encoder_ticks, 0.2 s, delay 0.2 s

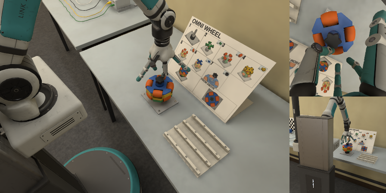R joints 8 30 113 0 37 -67, 545 -67 136, 0 0 -100, 51 86 0, 48, tips 0 -27 144, 111 -36 131, 20 28 146, -20 28 147, -112 -37 130. Torso joints 732. Base. Camera 91 -487 711, 40 49 -77, 73 -68 -5
2139,2387,3330,2048,2471,1281,48,0,-27,144,111,-36,131,20,28,146,-20,28,147,-112,-37,130,732,0,0,2048

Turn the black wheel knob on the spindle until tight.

2172,2369,3365,2046,2460,1288,56,0,-40,148,113,-37,130,21,28,146,-20,28,147,-114,-36,128,732,0,0,2048
